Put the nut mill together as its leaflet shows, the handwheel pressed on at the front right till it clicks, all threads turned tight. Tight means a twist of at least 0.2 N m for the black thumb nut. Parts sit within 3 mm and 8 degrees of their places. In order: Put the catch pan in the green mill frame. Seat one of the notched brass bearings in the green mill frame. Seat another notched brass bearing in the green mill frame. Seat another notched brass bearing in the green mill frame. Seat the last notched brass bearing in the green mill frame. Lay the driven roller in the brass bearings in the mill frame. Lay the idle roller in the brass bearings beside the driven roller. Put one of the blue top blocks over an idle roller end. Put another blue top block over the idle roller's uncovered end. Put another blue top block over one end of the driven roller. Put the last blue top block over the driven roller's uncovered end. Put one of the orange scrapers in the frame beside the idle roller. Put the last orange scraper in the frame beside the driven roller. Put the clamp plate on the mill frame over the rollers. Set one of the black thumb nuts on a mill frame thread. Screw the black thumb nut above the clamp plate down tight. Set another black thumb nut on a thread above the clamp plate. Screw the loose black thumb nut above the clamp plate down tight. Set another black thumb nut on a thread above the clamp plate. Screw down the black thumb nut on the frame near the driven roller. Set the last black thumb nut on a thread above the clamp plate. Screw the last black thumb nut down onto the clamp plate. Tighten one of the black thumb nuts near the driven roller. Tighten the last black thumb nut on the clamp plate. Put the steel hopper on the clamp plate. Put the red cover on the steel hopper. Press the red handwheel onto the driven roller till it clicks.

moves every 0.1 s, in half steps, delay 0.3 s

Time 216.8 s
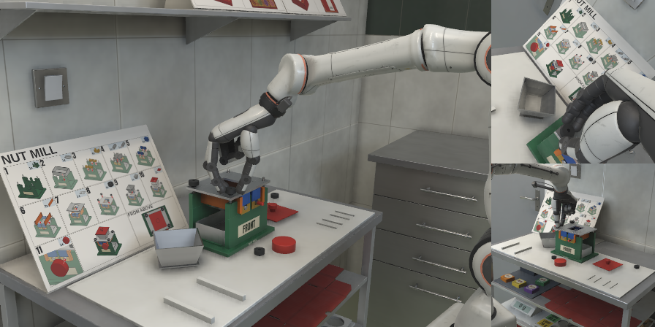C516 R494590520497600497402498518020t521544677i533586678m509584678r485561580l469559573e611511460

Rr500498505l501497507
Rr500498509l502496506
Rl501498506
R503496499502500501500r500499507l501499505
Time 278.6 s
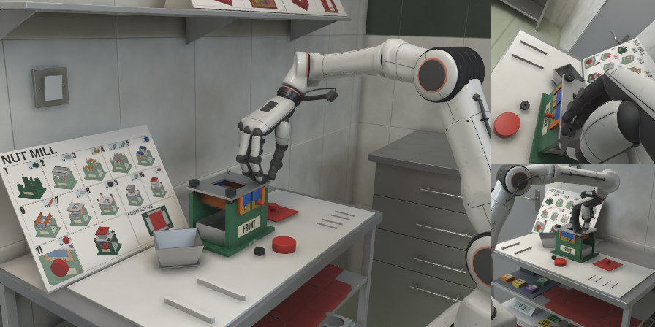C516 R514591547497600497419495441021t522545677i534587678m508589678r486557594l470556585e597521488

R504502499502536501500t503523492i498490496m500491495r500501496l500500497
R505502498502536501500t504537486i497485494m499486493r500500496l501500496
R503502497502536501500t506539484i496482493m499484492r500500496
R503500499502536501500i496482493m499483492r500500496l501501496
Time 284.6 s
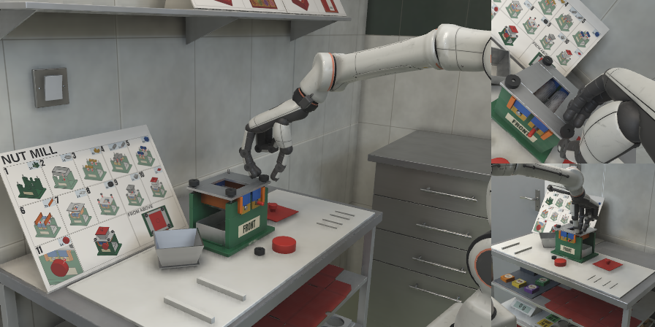C516 R514589547497600502405496532031t521540676i533592678m509592678r486557594l470555585e614511460

R502502501497428501500
R501504503496424499500
R501504503496426499500
R502502501496442499500
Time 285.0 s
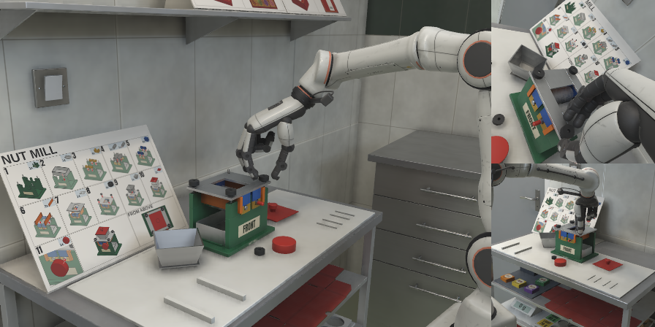C516 R514590547496600501401496484031t521540676i533592678m509592678r486557594l470555585e607514473

R502502501496460499500
R503500499496478499500
hold
hold
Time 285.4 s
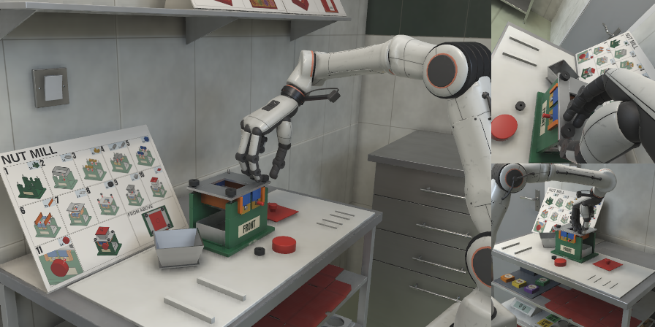C516 R514590547496600498418496443031t521540676i533592678m509592678r486557594l470555585e598520486

R500500500t500502500i500498500m500497500
R498502499t500504500i500496500m500495500
Rt500504500m500495500
R503502499501502498500t500504500i500496500m500495500
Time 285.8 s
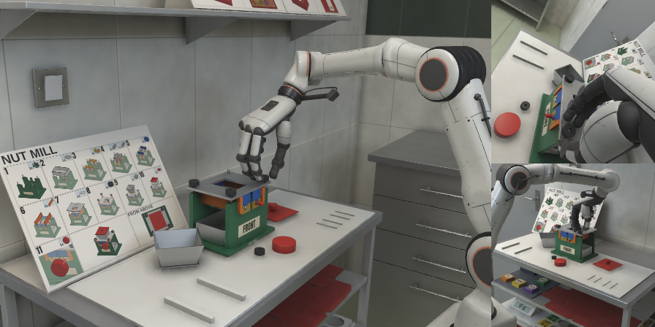C516 R514590547496600497420495441030t521541676i533592678m509592678r486557594l470555585e597521487

R503502499500514500500t500504500i500496500m500495500
R503500499500528500500i500496500m500499500
R504500499500536500500t500499500i500496500
R505502498500536500500i500499500
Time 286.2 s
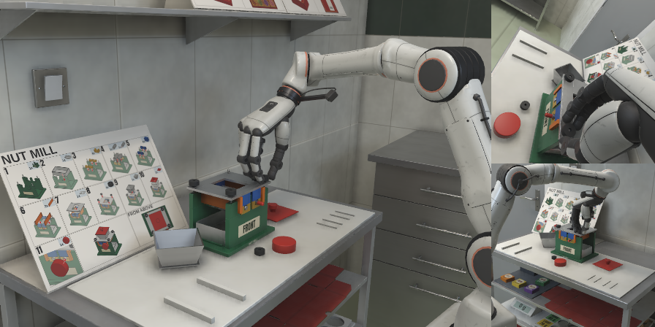C516 R514591547497600497417496444020t521545677i533587678m509586678r486557594l470555585e598521487

R505502498502536501500t501514496i499495498m500492497r500500498l500501498
R505500498502536501500t503529490i498488495m499485494r500500496l501500496
R503500499502536501500t504539484i497483493m499480491r500500496l501501496
R503500499502536501500t506537485r500500496l501501496
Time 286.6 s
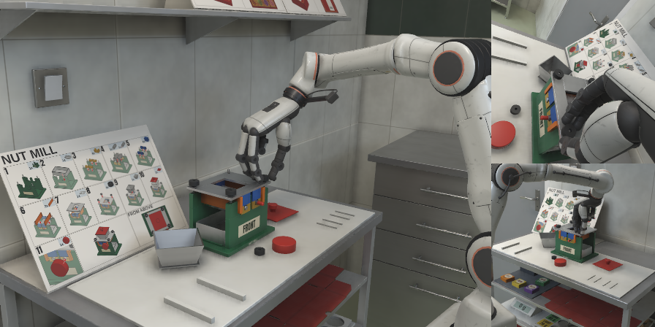C516 R514591547496600497405496468018t521546676i534584678m509586678r486557593l470555584e603516479

R503500499502538501500r500500496l501501496
R502498501502538501500r500501496
R502498501502536501500t509536485r500501496l500501497
R502498501502536501500r500501496l500501497
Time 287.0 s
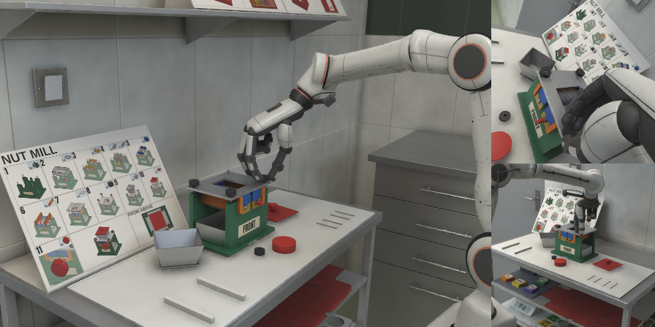C516 R514591547496600498400496494013t518549676i534582677m509585677r486557588l470557579e608513471

R502498501500538500500
R500498500500536500500t510536485r499501496l500501497
R502500501503536499500
R502500501503538499500
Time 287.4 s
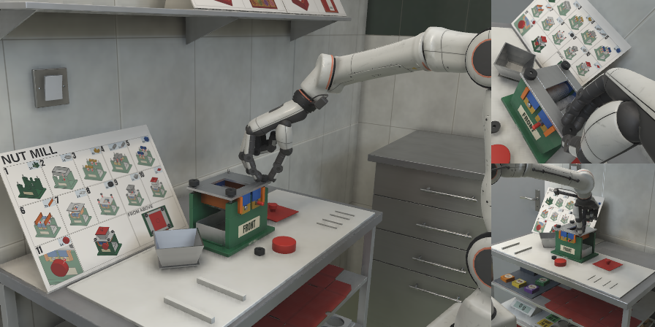C516 R514591547496600500402496521013t518549675i534582677m509585677r486558583l470558575e612511464

R503500499500538500500r500502499l500501499
R502500501500536500500
R502500501500536500500
R503498499500536500500t511536485r499502499
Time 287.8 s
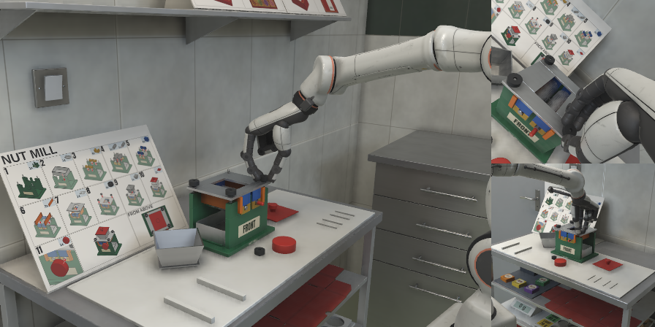C516 R514591546496600501411496546013t519549675i534582677m509585677r486559580l469559573e615511458

R502498501500538500500
R502500501501538498500
R503498499501538498500
R502498501500536500500
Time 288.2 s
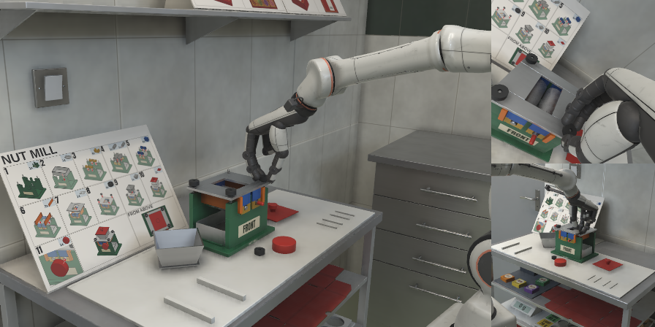C516 R514591546496600502427496568013t519549676i534582677m509585677r485561580l469560573e617510456

R502498501500536500500
R502498501500538500500
R502498501500538500500
R502498501500536500500t512536485m498480490
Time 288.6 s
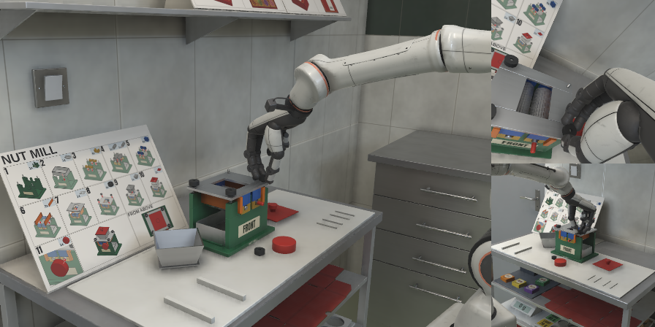C516 R514591546497600503447496585013t519549675i534582677m509585678r485561579l469560573e617510455

R502498501501522498500
hold
hold
Rt509528490i497488496m500485494
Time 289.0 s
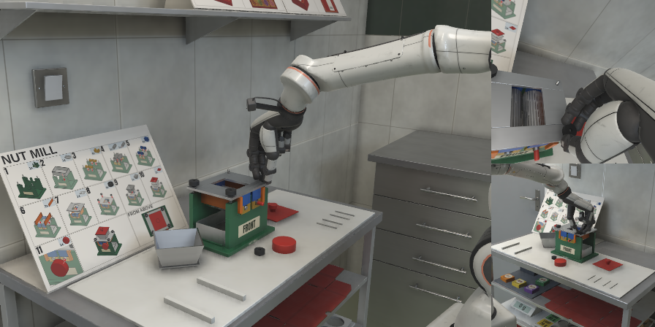C516 R513591546498600504467496594013t519549675i534582677m508585677r485561579l469560573e615511456

Rt503510497i499496499m500495498
Rt500499500i500501500m500501500
Rt500499500m500501500
Rt500499500i500502500m500502500
Rt500499500i500502500m500502500
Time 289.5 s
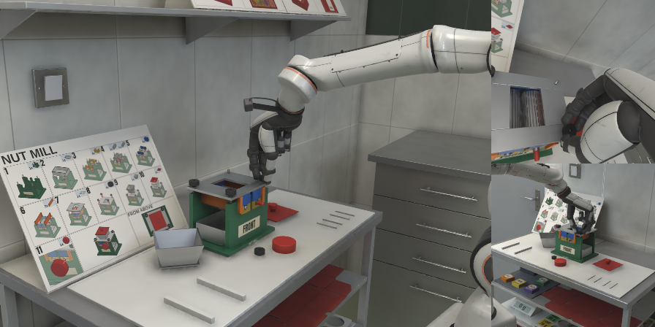C516 R514591546499600504467496594015t520548676i534583677m508585678r485561579l469560573e614511456

Rt501494500i500506500m500506500r500499502l500499502
Rt501493500i499508500r500500505l500500504
Rt502495500m501504500r500498505l501498505
Ri499503501r500497509l502497508
Ri500500501l502496505
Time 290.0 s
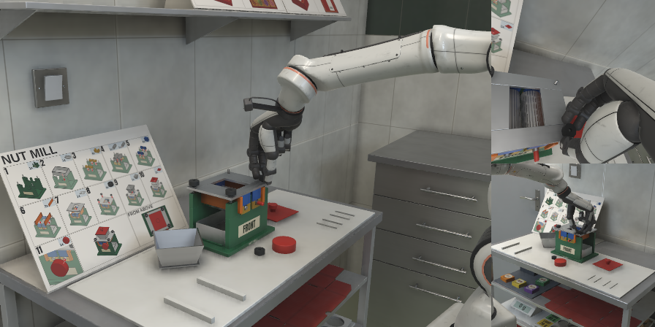C516 R514591546499600504468496595025t520543676i535588677m508590678r485560581l468559574e614511457

Rt500500501r500501505l500500504
R503494499r500500503l500500503
R503478499r500500503
R502458494500502500500
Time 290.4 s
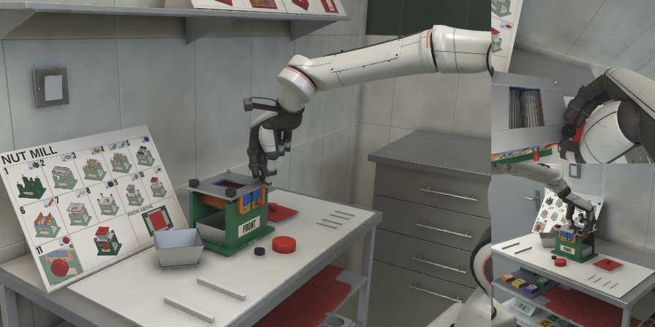C516 R514591546499600504468496595032t521540676i534593678m509592678r486557590l470555582e614511456

R499446472499512502500r500499502
R497448444498522499500
R493472414496530499500
R492508399494532498500
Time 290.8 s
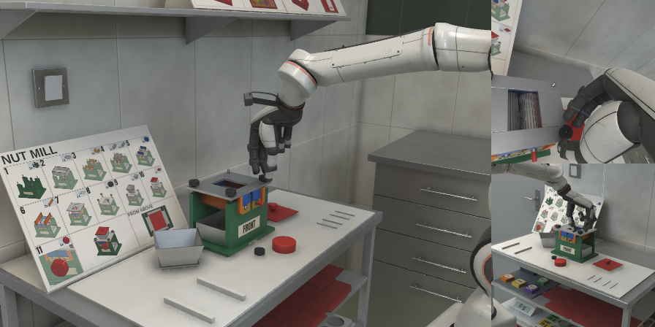C516 R514585546499600504470496595031t521540677i534593678m509592678r486558593l469556584e616510455

R492546404494532498500
R494574421496528499500
R496600447495520496500
R497610467495514496500
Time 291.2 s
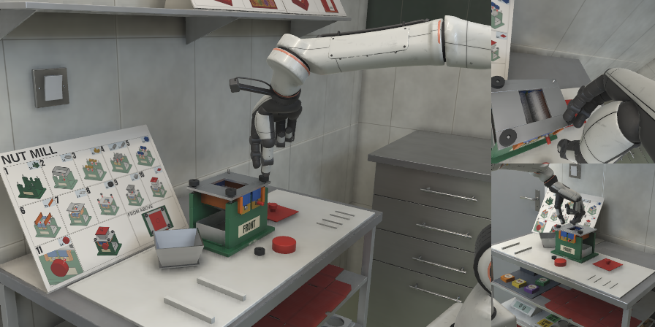C516 R512582527499600503491497600031t521540677i534593678m509592678r486557594l469556584e616510454

R498610482496510499500
R501602492497508501500
R503582497
R503556499498502499500
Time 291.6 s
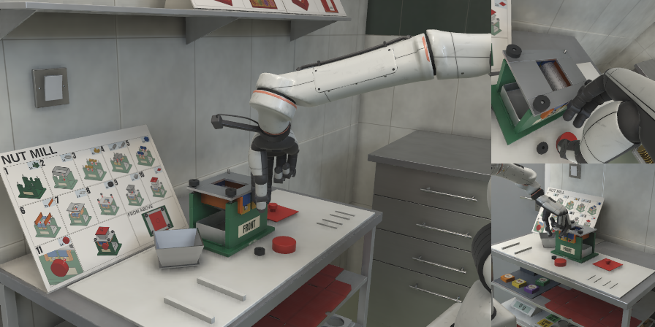C516 R511604517501600501506499600031t521540677i534593678m509592678r486557594l469556584e609511455

R503526499
hold
hold
hold
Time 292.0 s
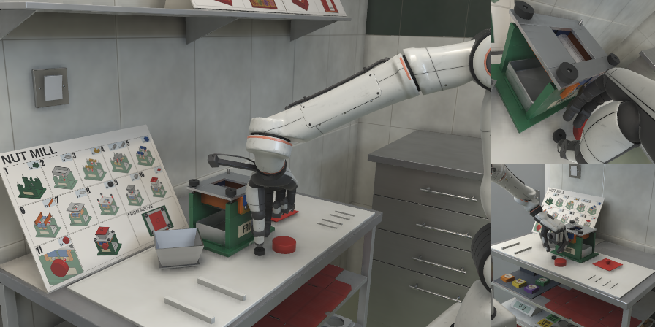C516 R511619516501600500509500600031t521540677i534592678m509592678r486557594l469556584e603512457

hold
hold
R501498503
hold
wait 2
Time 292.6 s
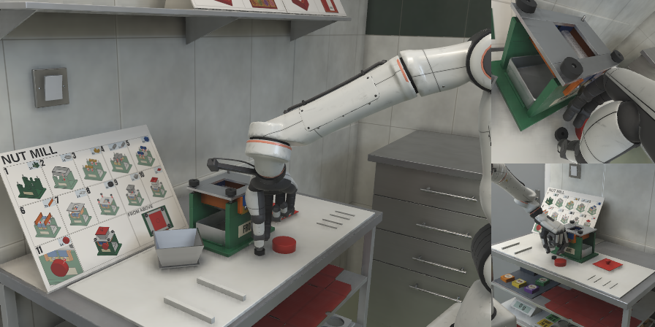C516 R511620516501600500509500600031t521540677i534592678m509592678r486557594l469556584e604512457

R502512501502500501500
R503524499
R503532499502500501500
R502530501
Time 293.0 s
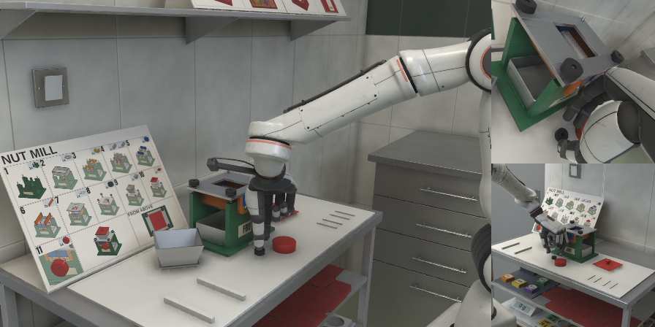C516 R511620516501600501509499600031t521540677i534592678m509592678r486557594l469556584e603512457

R502518501
R502504501
hold
hold
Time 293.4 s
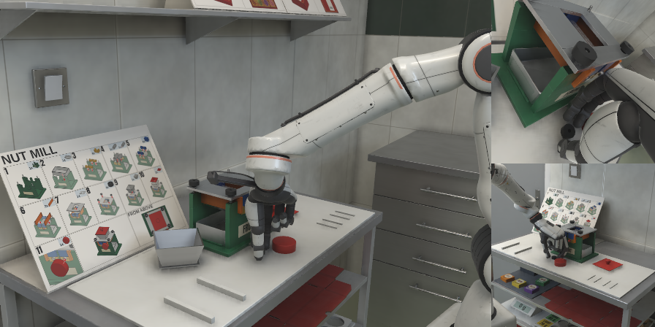C516 R511626516500600501509499600031t521540677i534592678m509592678r486557594l469556584e601513458

Rt501506500i500495500m500495500
hold
Ri500494500m500495500
Rt500508499i500494500m500495500
Rt500508499i500494500m500495500
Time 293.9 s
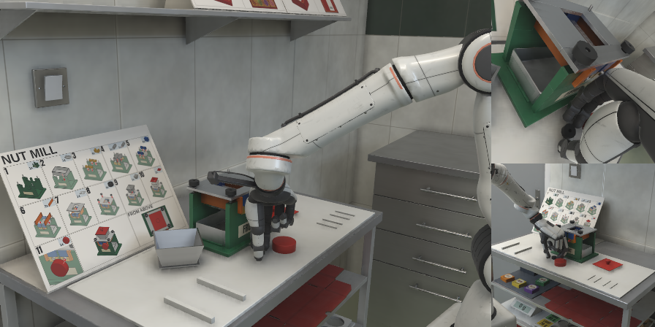C516 R511626516500600501509499600026t521541677i534589678m509589678r486557594l469556584e601513458

Rt500508499i500494500m500495500
Rt501504499i500498500m500499500
Rt501508498i499498499m500498499r500500499
Rt501512497i499497498m500497498r500500496l501500496
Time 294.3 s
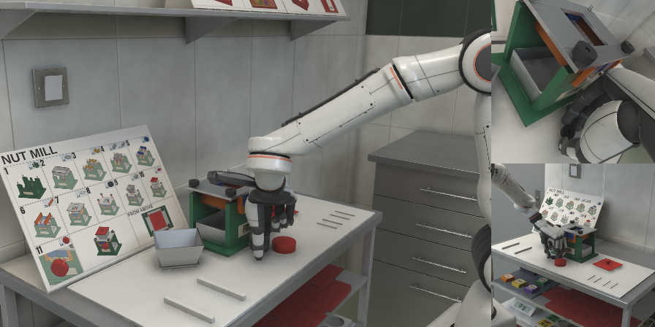C516 R511626516500600501509499600019t521544678i534583679m509584678r486557594l469556584e601513458

Rt501514496i499496498m500496498l501501496
R504488501r500500496
R504466501i499495498m500495498r500500496l501501496
R502430501r500500496
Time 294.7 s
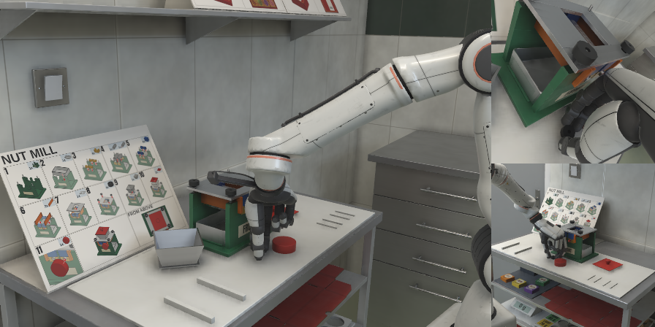C516 R511626516500600501509499600017t521545677i534583678m509584678r486557591l470556581e601513458

R502400501r500501496l501501497
R502382501i499494499r500501496l500501497
R504376499
R500382506501490498500r500501496l500501497
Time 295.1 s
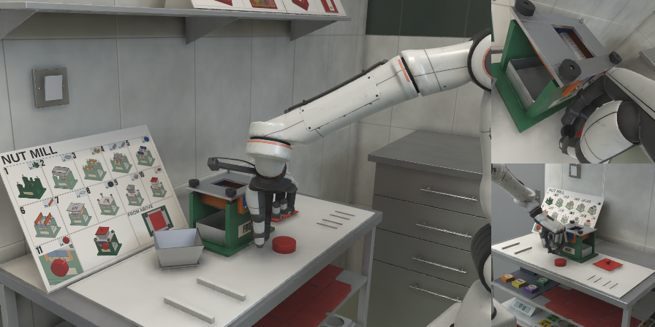C516 R511613516500600502509498600016t520546677i534583678m509585678r486557586l470557577e607512456

R494398521501474498500
R486426538499456497500t502511497r500501497l500501497
R482464549498442499500
R480488555499436502500r499502498
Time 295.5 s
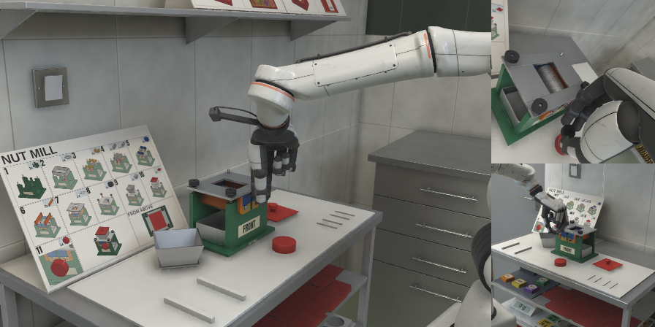C516 R510589518500600502500498600016t520546677i534583678m509585678r486558582l469559574e614511454

R482496555499436502500
R482496551501438503500
R483496547501446504500r500502499
R486496544501450504500
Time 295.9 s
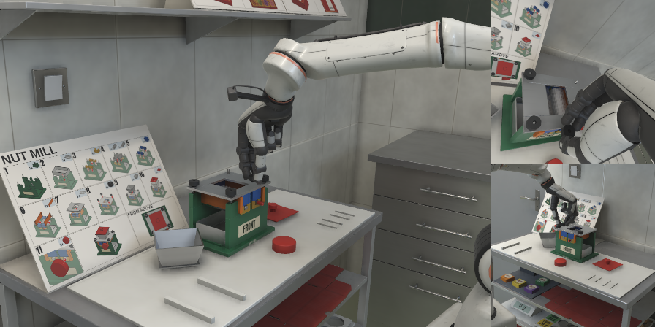C516 R506584529502600500456501590016t521546677i534583678m509585678r486559580l469559572e616510455

R487494542501452504500
R485496541501452504500
R484496543499452504500
R484498543499450504500
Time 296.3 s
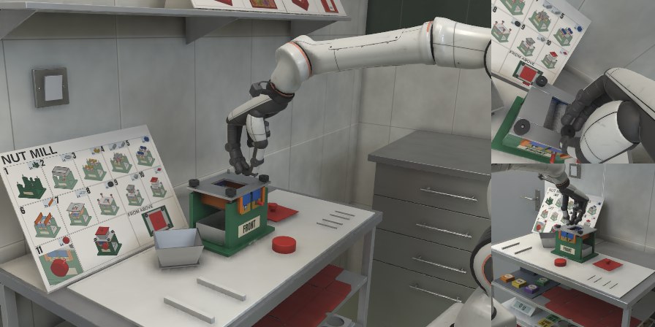C516 R502583538502600500424501566016t521546677i534583678m509585678r486561579l469559572e612511458

R484498543501448504500
R484498545499446502500
R482496549499442502500
R480498550497440501500t503511498
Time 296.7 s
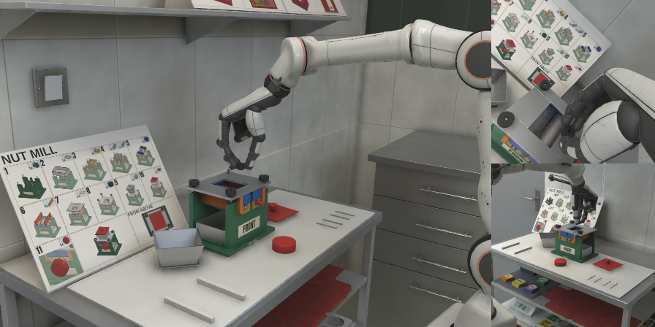C516 R498583547500600501405500533016t521546677i534583678m509585678r486561579l469559572e604513468

R482500549497442501500
R484504543497448501500
R488512532497460501500
R492524523497472501500
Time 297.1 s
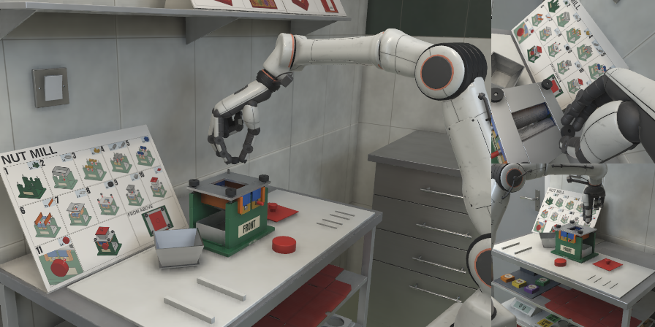C516 R494582558500600501401500489017t521546677i534583678m509584678r486561579l469559572e592523487

R496522511498484499500
hold
hold
Rt502508498i499496498m499495498
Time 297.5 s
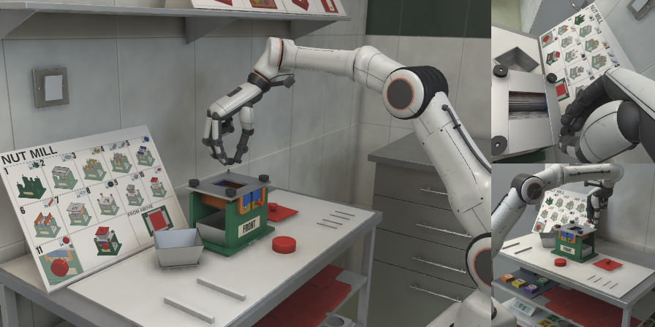C516 R491586564500600500406500466017t521546677i534583679m509584678r486561579l469559572e584533498

Rl500500501
Rr500500501
Rt501509498
R500502500498500499500
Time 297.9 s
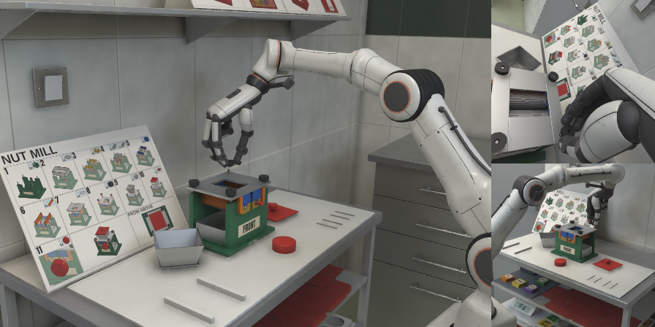C516 R491586564500600500406500466017t522545677i534583678m509584678r486561579l469559572e584533499

R498504499496500499500
R498504499494500498500
R498502499496504499500
R499504502498512499500
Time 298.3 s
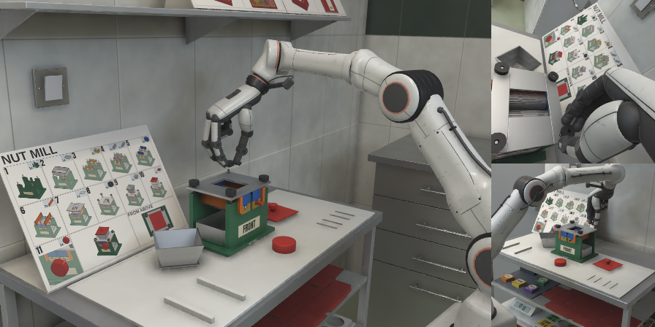C516 R491586564501600498406500466017t522545677i534583678m509584678r486561580l468559573e583534500

R502502501500518500500
R504502499500520500500
R503500497500520500500t500510497i499495499l501500500
R501498496502520501500t500511497r499500499
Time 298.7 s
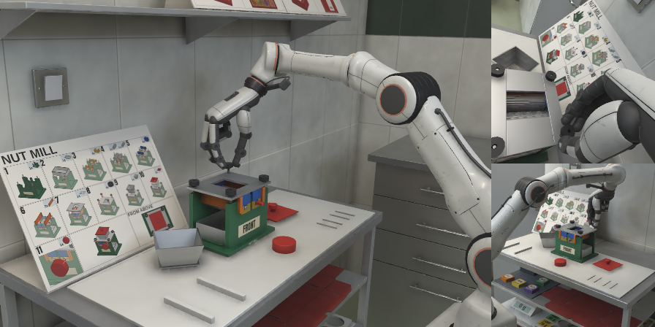C516 R490588564502600496404501474017t522545677i534583678m509584678r486561580l468559573e584533499

R501498496502520501500t501512497i499494499m500495498
R501498498502520501500i499494498
R500500500502520501500
R502498501502520501500
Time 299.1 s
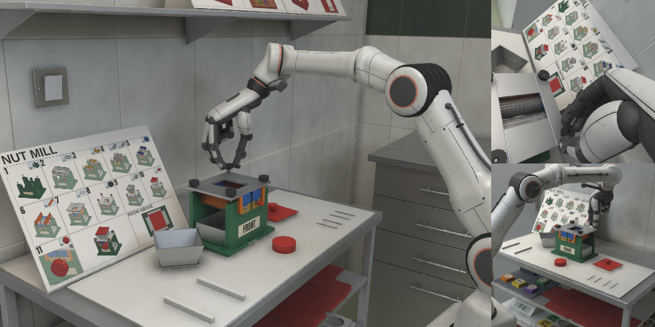C516 R491588563501600496401501489016t521546677i534583678m509584678r485561580l469559573e587529494

R502498501499518502500
R502498501499518502500
R504500501502520501500
R503500497502520501500
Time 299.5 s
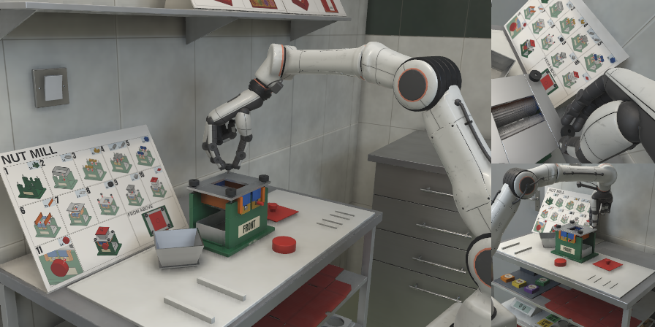C516 R490588564500600496400501503016t521545677i534582678m509584678r485561580l469559573e589526491

R503500497502516501500
hold
hold
Rt502510497i499496499
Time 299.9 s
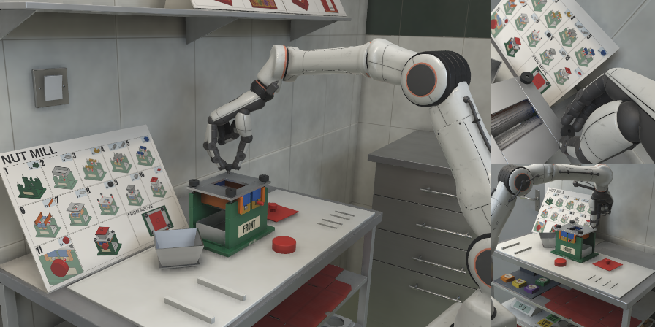C516 R491589564500600496402500518016t521546677i534582678m509584678r485561580l469559573e591523487

Rt501509498m500496498
hold
hold
hold
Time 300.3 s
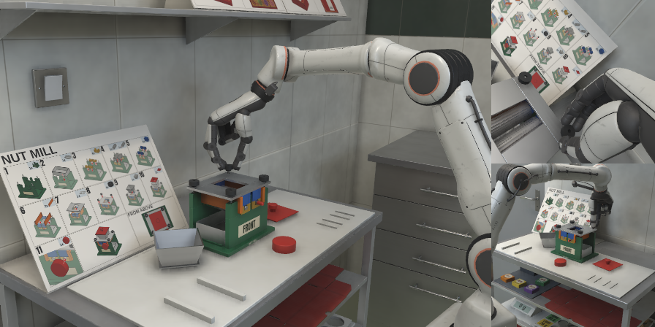C516 R491589564500600496402500518017t521546677i534583678m509584678r485561580l469559573e592522486

R503498497
hold
hold
hold
